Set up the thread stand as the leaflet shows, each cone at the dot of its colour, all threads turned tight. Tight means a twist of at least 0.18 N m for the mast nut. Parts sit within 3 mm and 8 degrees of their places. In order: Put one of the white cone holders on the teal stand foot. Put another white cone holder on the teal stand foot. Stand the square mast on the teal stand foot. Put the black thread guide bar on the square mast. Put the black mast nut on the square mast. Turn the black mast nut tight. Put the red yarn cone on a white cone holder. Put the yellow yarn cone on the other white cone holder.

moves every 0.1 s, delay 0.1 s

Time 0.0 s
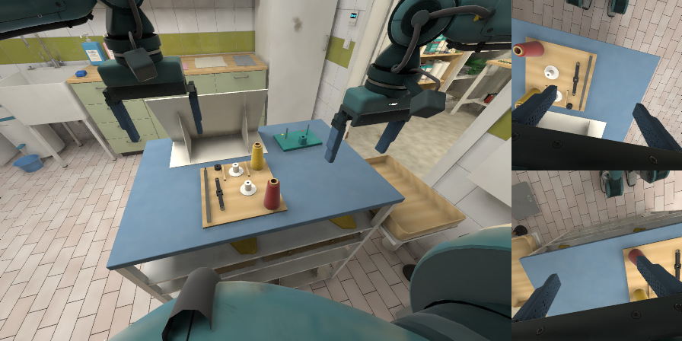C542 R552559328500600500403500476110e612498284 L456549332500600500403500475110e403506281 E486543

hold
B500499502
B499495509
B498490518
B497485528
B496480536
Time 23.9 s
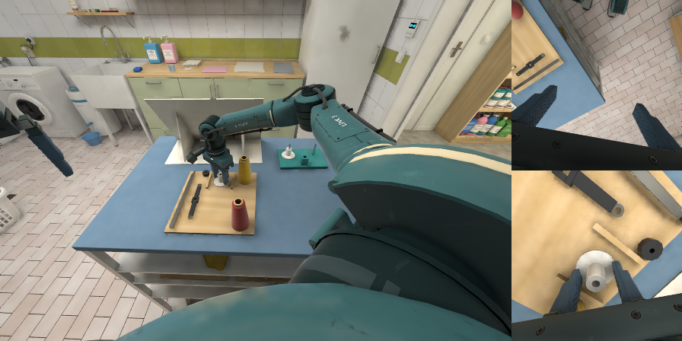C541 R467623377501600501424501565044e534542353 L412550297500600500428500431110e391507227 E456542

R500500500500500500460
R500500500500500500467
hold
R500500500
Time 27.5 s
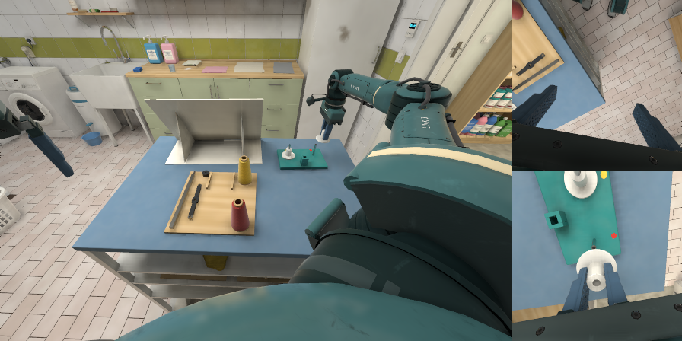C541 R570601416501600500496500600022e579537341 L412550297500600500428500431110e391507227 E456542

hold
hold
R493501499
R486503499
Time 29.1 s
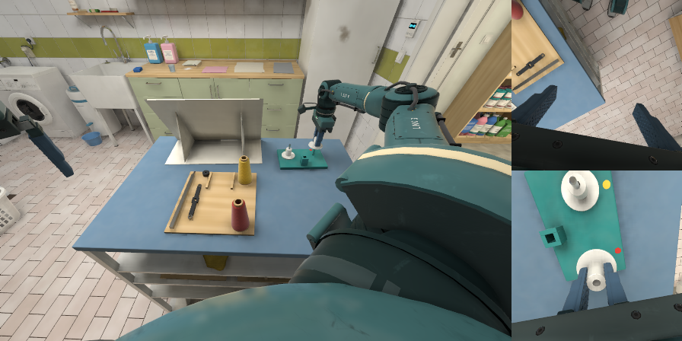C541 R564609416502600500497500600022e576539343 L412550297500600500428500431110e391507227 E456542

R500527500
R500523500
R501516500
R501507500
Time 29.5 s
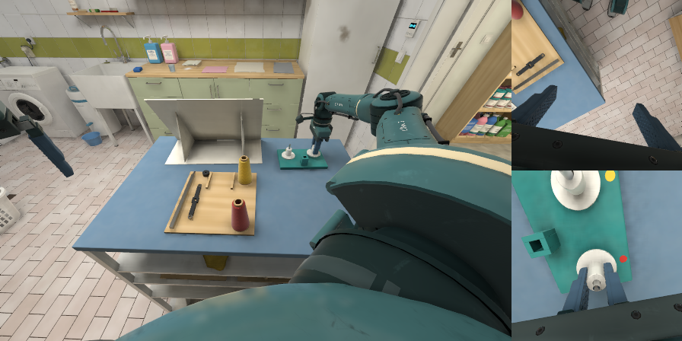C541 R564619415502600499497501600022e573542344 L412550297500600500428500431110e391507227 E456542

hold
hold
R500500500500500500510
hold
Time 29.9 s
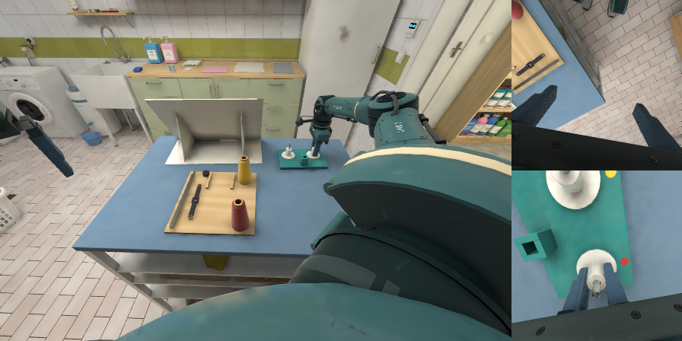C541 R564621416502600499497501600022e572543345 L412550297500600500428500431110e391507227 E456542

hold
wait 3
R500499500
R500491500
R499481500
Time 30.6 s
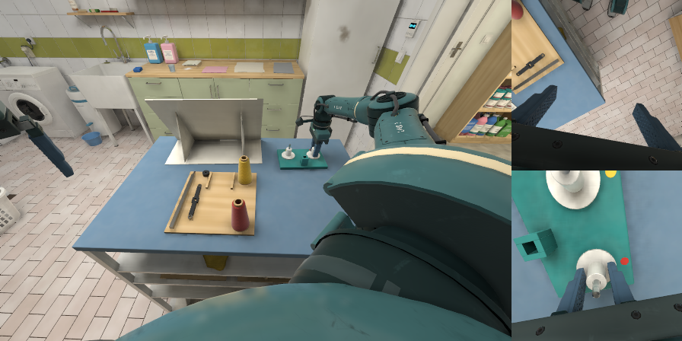C541 R564621416502600499497501600032e572543345 L412550297500600500428500431110e391507227 E456542

R496468501
R491459501
R482461500
R473469497
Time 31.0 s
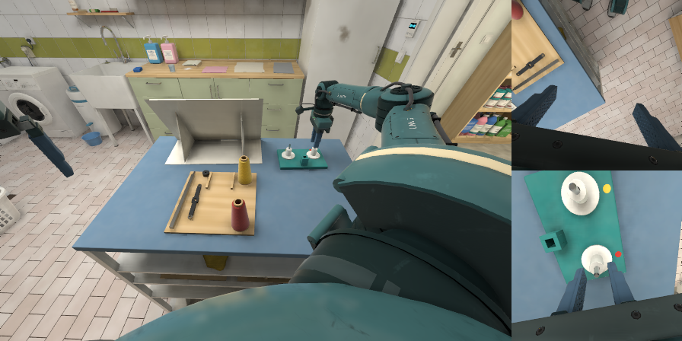C541 R561606416502600500497500600032e575539343 L412550297500600500428500431110e391507227 E456542

R462476489e499490500
R452477480e503489498
R447480473499500500500
R445483469
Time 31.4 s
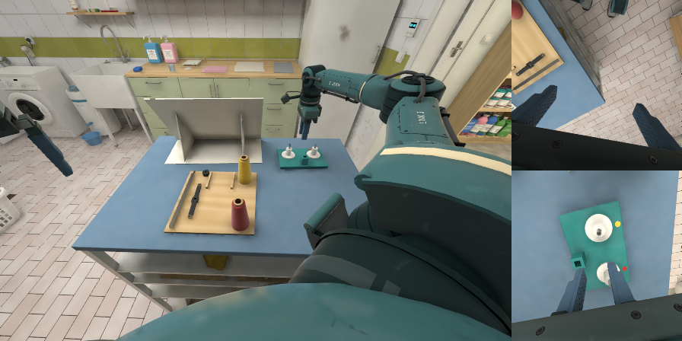C541 R544595410503600500497500600032e576534343 L412550297500600500428500431110e391507227 E456542

R443487467
R443490467
R442494467499498501500
R442498468499494502500
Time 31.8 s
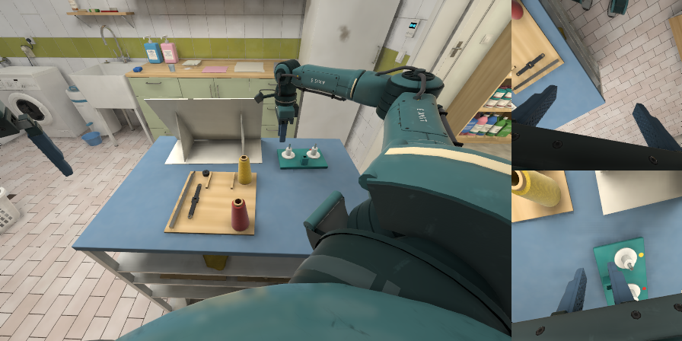C541 R520590397502600500497500600032e574533344 L412550297500600500428500431110e391507227 E456542

R442502469499484505500e479493509
R442505469498474509500
R445506471496468511500
R449507473495465511500
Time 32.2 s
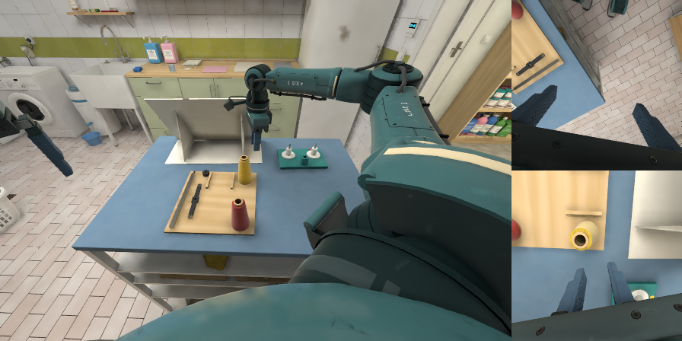C541 R496591384494600497470501595032e566530347 L412550297500600500428500431110e391507227 E456542

R454507475494466510500
R456508475493466509500
R456509475492467509500
R455510473491467508500
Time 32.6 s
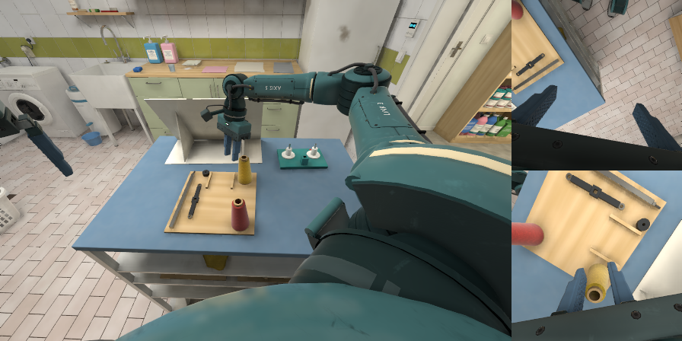C541 R477595373486597482428502569032e555532351 L412550297500600500428500431110e391507227 E456542

R454513471490467506500
R451516468490467505500e443511501
R449520466491472504500
R451523466493478503500
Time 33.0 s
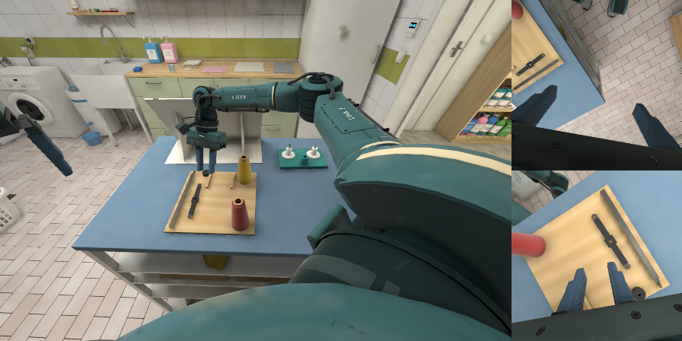C541 R457600360491592462404503529032e535536353 L412549297500600500428500431110e391506227 E456542

R457525468494483502500
R466525473496486501500
R475521480497490500500
R484514487499494500500
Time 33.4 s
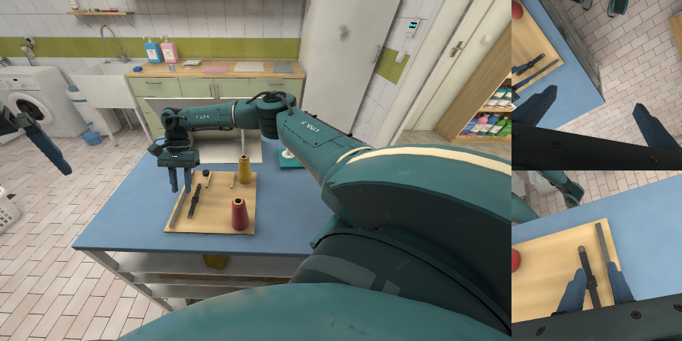C541 R441610347500589454400502504032e512544348 L412549297500600500428500431110e391506227 E456542

R493507494
R498503498500500501500
hold
hold
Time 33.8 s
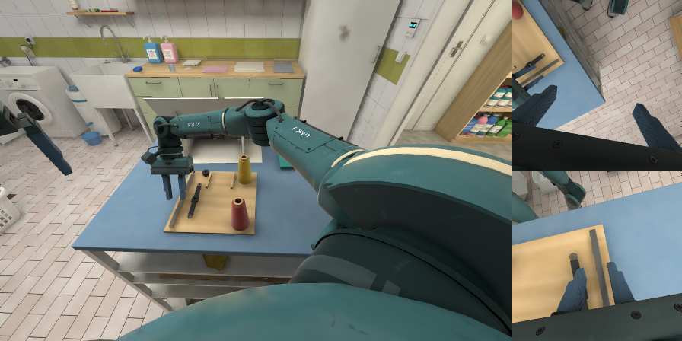C541 R438613345501588453400502501032e506547346 L412549297500600500428500431110e391507227 E456542

R500506499
R499513499
R499520499
R499523499501501500500
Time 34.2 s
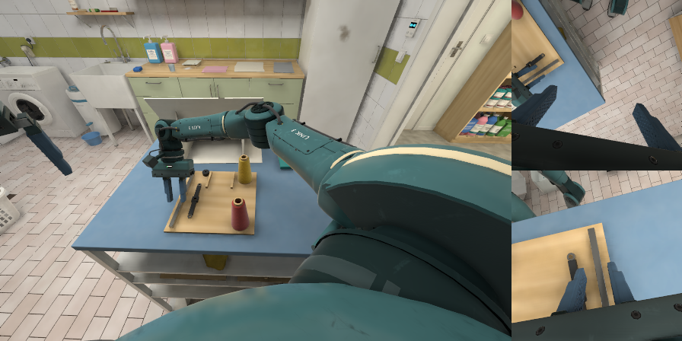C541 R437617344501588453400502501032e506548346 L412549297500600500428500431110e391507227 E456542

R500520500
R500514500
R500507500
hold
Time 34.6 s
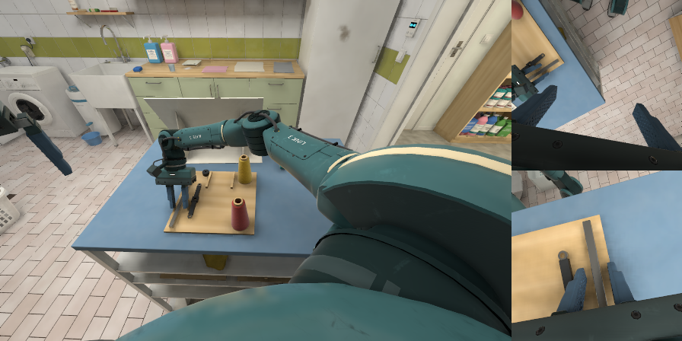C541 R437624344501588453400502502031e504552344 L412549297500600500428500431110e391507227 E456542

hold
R500502500500500500468
hold
hold
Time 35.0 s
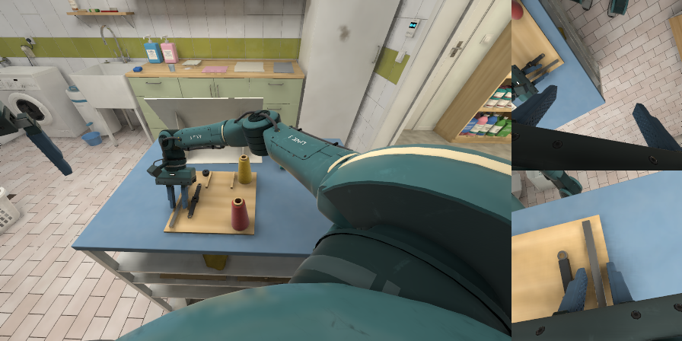C541 R437624344500589454400501502025e505552344 L412549297500600500428500431110e391507227 E456542

hold
hold
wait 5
R502501500
R502494500
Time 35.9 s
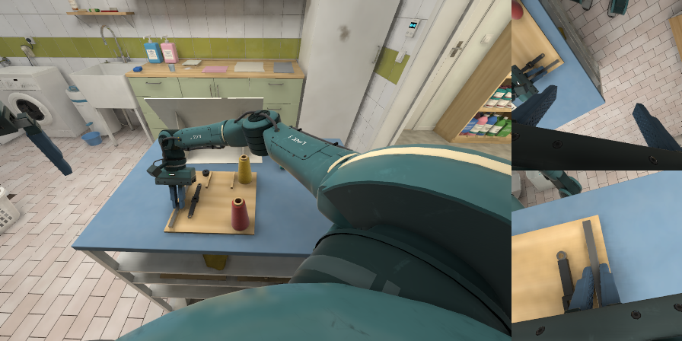C541 R437624344500589454400501502011e505552344 L412549297500600500428500431110e391507227 E456542

R504484501500501499500
R510472505502508499500
R519466510505516499500e538471518
R527467514508525498500
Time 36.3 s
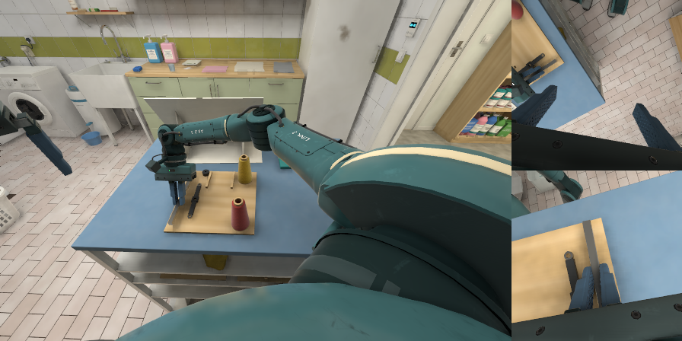C541 R439618345499589455400502507011e509549347 L412549297500600500428500431110e391507227 E456542

R531471515509530496500
R531475515509533495500
R530476515509533494500
R529477514508533492500
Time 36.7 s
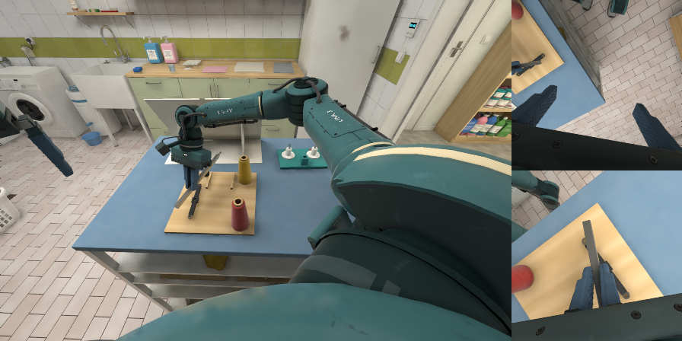C541 R449607351489594467409503541011e530537353 L412550297500600500428500431110e391507227 E456542

R528478514507533491500
R528479513506534491500
R527480512505533490500
R527480511504533489500e513483496
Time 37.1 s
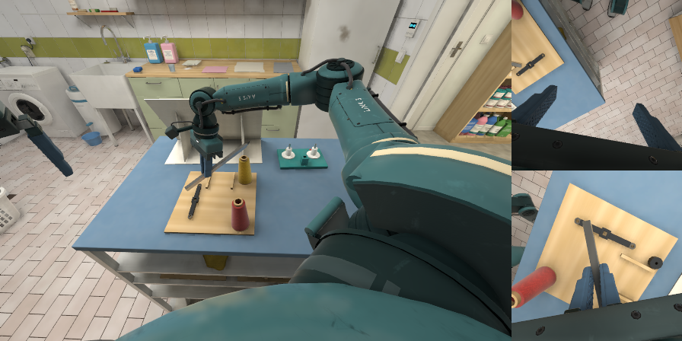C541 R461598357487598485438504579011e543529352 L412550297500600500428500431110e391507227 E456542

R527481511503533489500
R527482510502534489500
R528483510500534489500
R528484509499533488500
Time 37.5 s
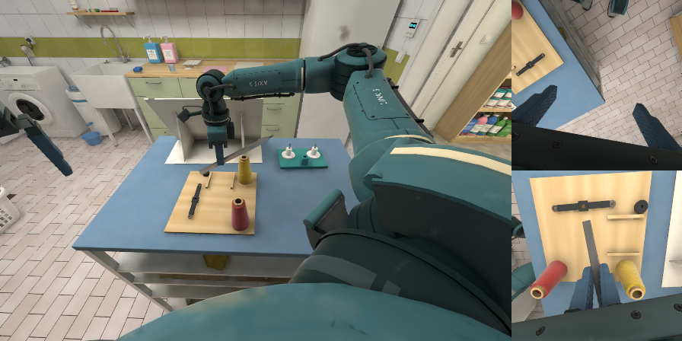C541 R473589362497600495483504598011e549523351 L412550297500600500428500431110e391507227 E456542

R528486509497534489500
R528487508496534489500
R528488509495533490500e509495497
R528490508494533491500e510496497
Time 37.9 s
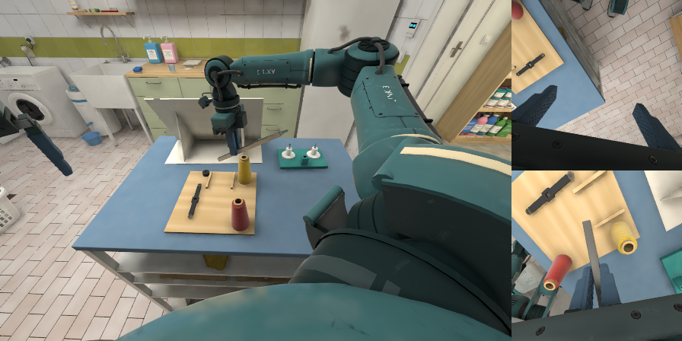C541 R486582366511599490538505592011e552521350 L412549297500600500428500431110e391507227 E456542

R528492508493534492500
R528493508492533493500
R527494508491533494500
R526496508490533495500
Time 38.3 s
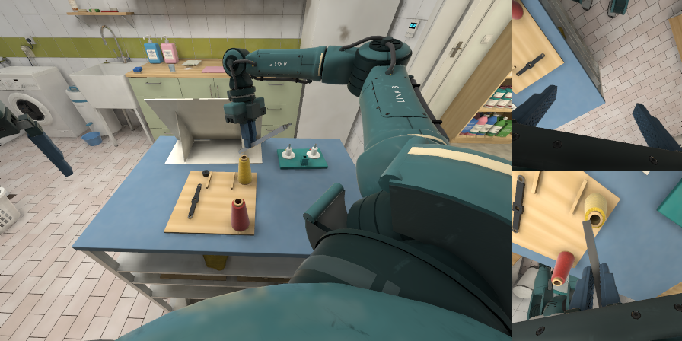C541 R498579369514596475577505563011e557521348 L412550297500600500428500431110e391507227 E456542

R526498508490533496500
R526500508490533498500
R525501509490533499500
R525502510489533500500
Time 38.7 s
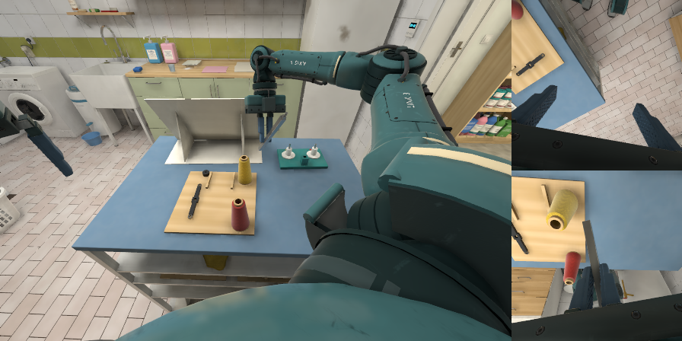C541 R509578373502591458598506518011e565525347 L412550297500600500428500431110e391507227 E456542

R525504511489533502500
R525506511490533503500
R525508512491533504500
R525509513492533506500
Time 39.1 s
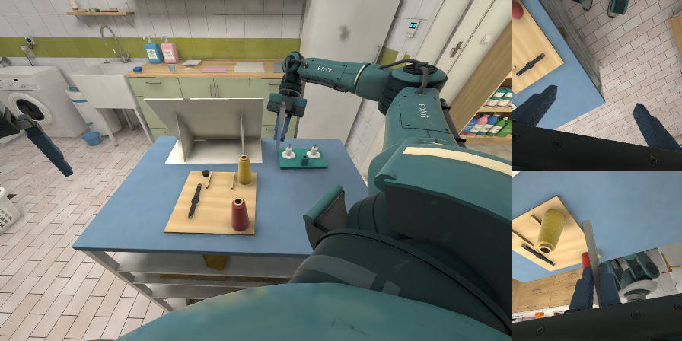C541 R519579377477583449595507469011e575531343 L412550297500600500428500431110e391507227 E456542

R525510514492534507500
R527511516493534508500
R529513517494534509500
R530513518495533510500
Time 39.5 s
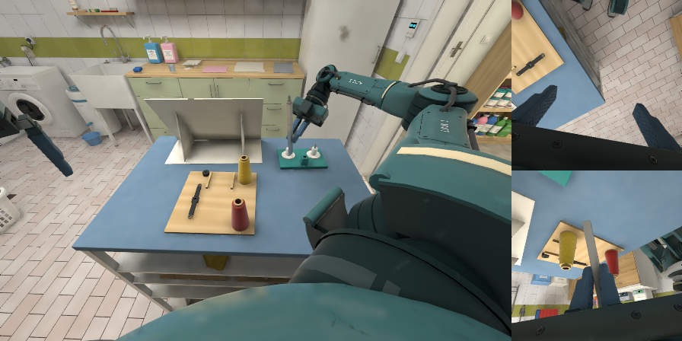C541 R530584383447574460568509427011e587537335 L412550297500600500428500431110e391507227 E456542

R532513519496532510500e524519472
R533513520498530509500
R530513518499526508500
R524510514500519506500
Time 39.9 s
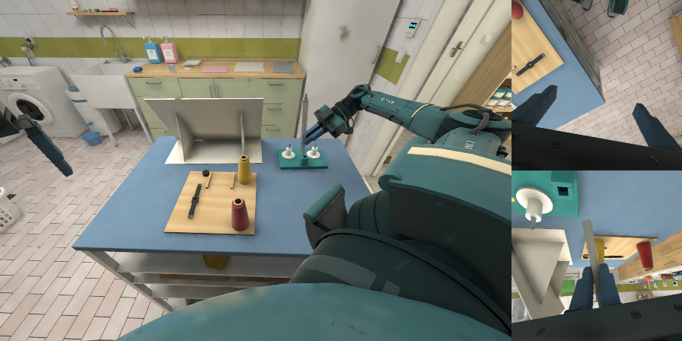C541 R543589391424564487526511404011e597545324 L412550297500600500428500431110e391507227 E456542

R517507509500512504500
R509504505500506502500
R503501502500502500500
hold
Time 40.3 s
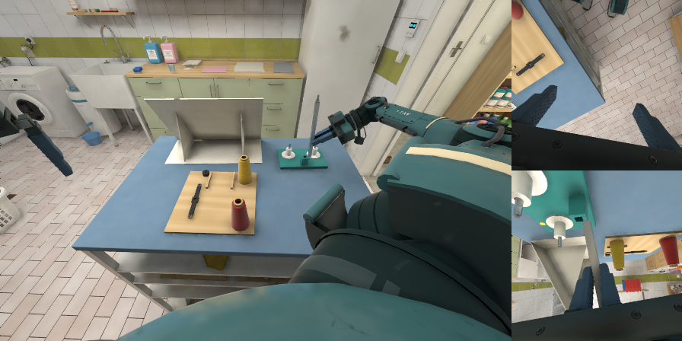C541 R551592395419558503505512401011e601547320 L412550297500600500428500431110e391507227 E456542

hold
hold
hold
R496502504500501501500
R493504508
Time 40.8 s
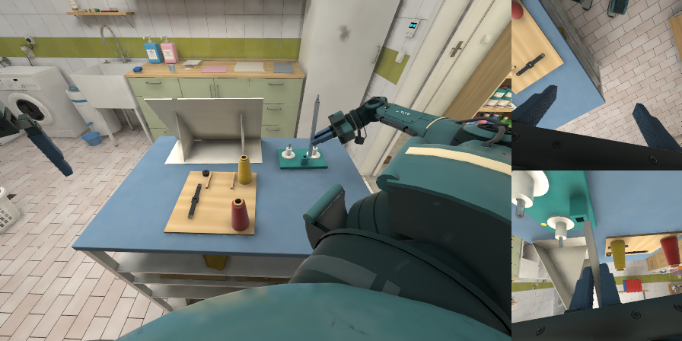C541 R551592395419559503505512401011e601547320 L412550297500600500428500431110e391507227 E456542

R492506509
R494506508
R497505505500501500500
R499503501
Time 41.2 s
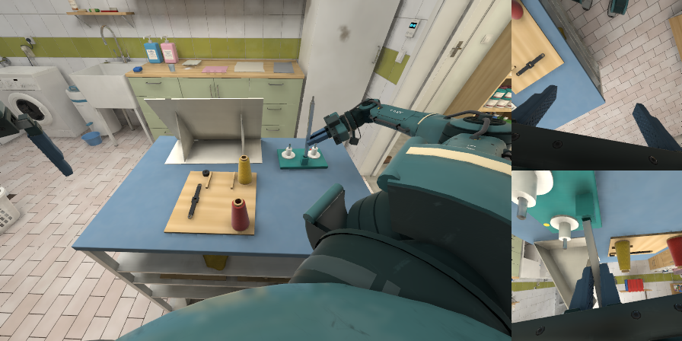C541 R548595399419558503504512401011e598546323 L412550297500600500428500431110e391507227 E456542

R500502498
R499501498e501497500
R497500497e502496498
R496500497e501497500
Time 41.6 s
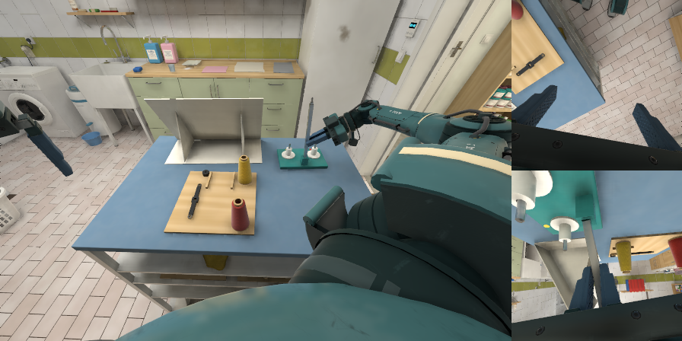C541 R548596398419558504504512401011e598545323 L412550297500600500428500431110e391507227 E456542

R498500498497499503500e497496503
R500500500495499505500
R501501501493499506500
R502502502493500506500
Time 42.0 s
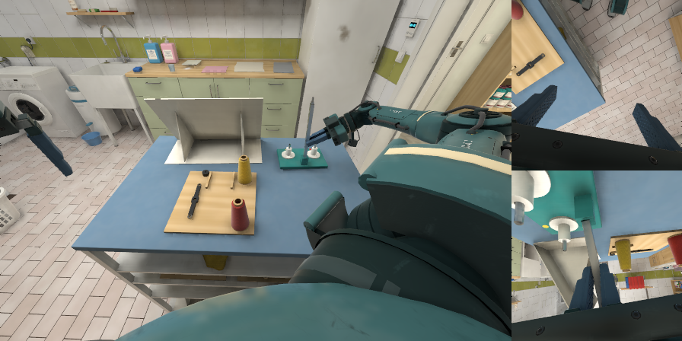C541 R548596399417556503503509401011e597543325 L412549297500600500428500431110e391507227 E456542

R503502503493500506500
R503502504493500506500
R503501503
R502501503
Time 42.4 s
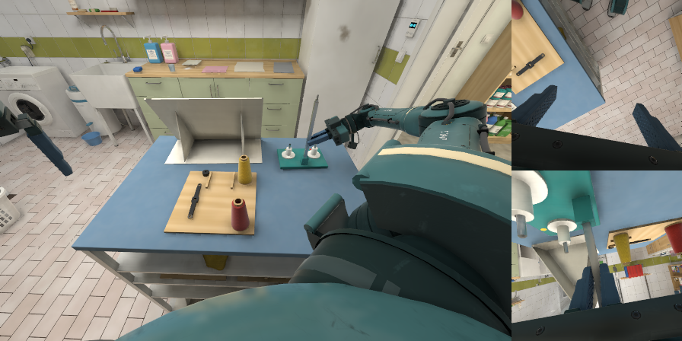C541 R549596400413550499503502400011e592541331 L412549297500600500428500431110e391507227 E456542

R501500502500500501500
hold
hold
hold
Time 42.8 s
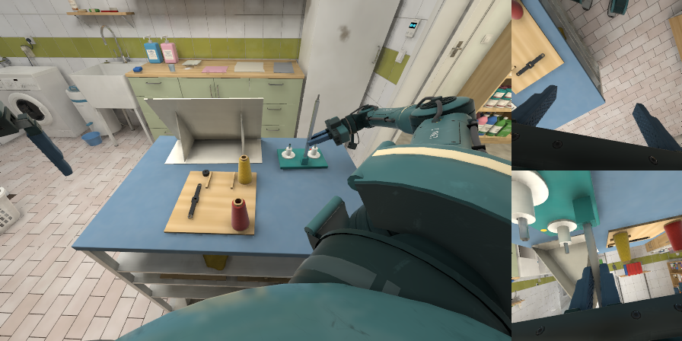C541 R550597401412548497503500400011e589541333 L412549297500600500428500431110e391507227 E456542

R501508501
R501517502501500499500
R501520502e488506509
R501516502e491508507
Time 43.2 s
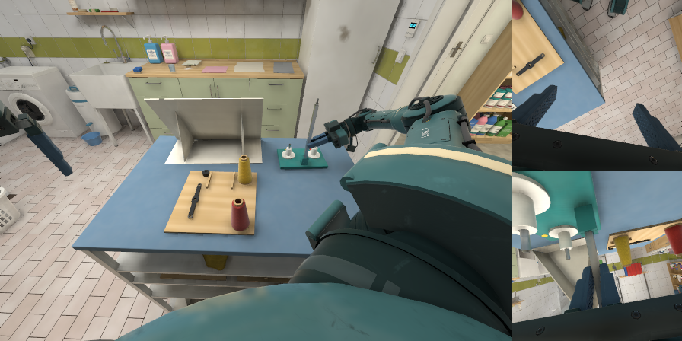C541 R550601401412548497503500400011e587541335 L412549297500600500428500431110e391507227 E456542

R501509502e496506503
R501503502501500499500
hold
hold
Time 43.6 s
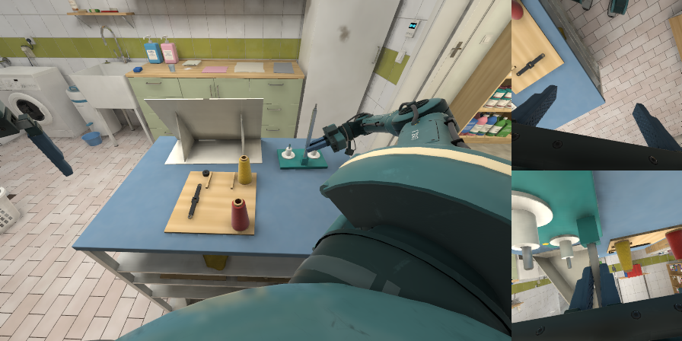C541 R550605401412548496504499400011e584544337 L413550297500600500428500431110e391507227 E456542

R500500500500500500500
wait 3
R500500500500500500531
hold
hold
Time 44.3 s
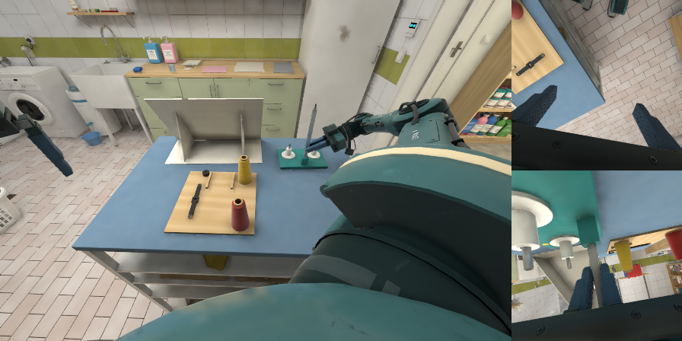C541 R550605401413548496504499400017e584543337 L412550297500600500428500431110e391507227 E456542

hold
hold
hold
hold
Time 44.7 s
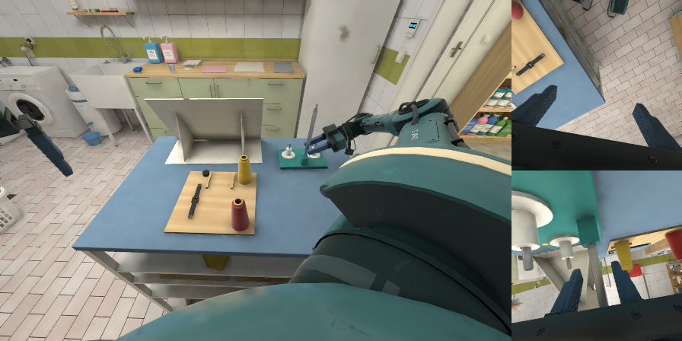C541 R550605401413548496504499400042e584543337 L412550297500600500428500431110e391507227 E456542

hold
hold
R507497501
R515492502501501500500
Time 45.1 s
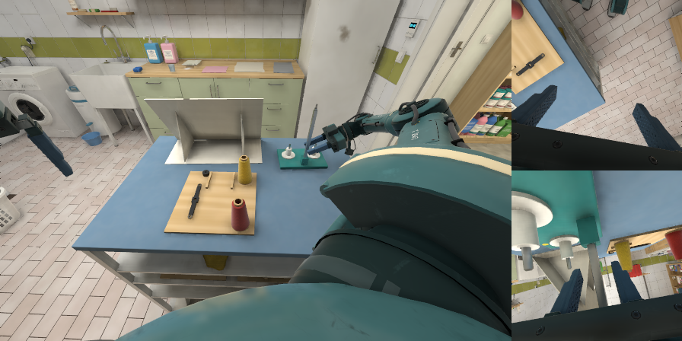C541 R550605401413548496504499400042e584544337 L412550297500600500428500431110e391507227 E456542

R520490497501500499500
R520490489500499499500
R512494474500495497500
R499500461500492494500
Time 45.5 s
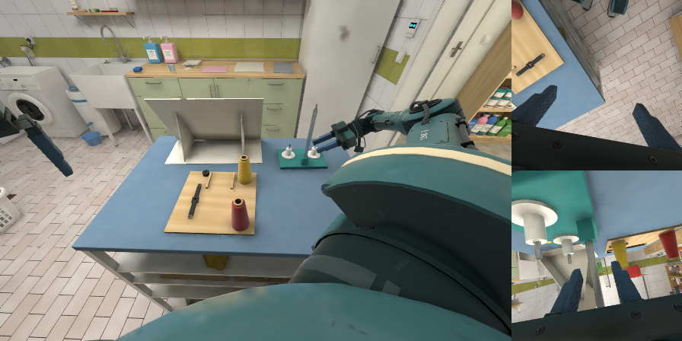C541 R558601398413550496505500400042e587543335 L412550297500600500428500431110e391507227 E456542

R485504449501487491500
R475507443502483489500
R465509446503480487500
R456511452504479485500
